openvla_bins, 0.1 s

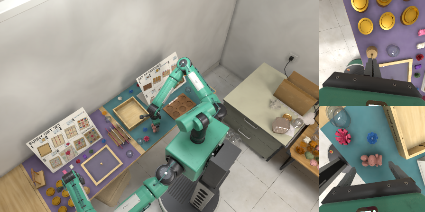R -32 139 1767, 3 54 84, -38 -77 51, 100. L -499 524 1491, 3 54 84, -35 -78 51, 2. Base. Camera 1630, -2 -54 -84

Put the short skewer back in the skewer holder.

128 133 134 128 132 134 233 128 128 128 128 128 128 0 128 128 128
